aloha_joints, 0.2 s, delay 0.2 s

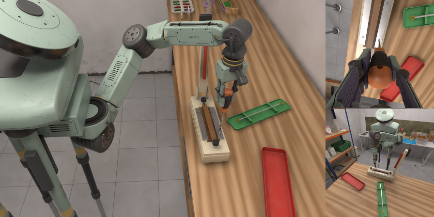R joints -64 120 72 90 -122 -106 -141, 685 84 242, 0 0 -100, 97 26 0, 31. Torso joints 603. Base. Camera 443 -657 889, 2 73 -68, 100 -4 -1
[-1.118, 2.101, 1.248, 1.576, -2.123, -1.842, -2.458, 0.26, 0.603, 0.000, 0.000, 0.000]

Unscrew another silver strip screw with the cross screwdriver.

[-1.093, 2.007, 1.155, 1.552, -2.029, -1.953, -1.882, 0.18, 0.603, 0.000, 0.000, 0.000]
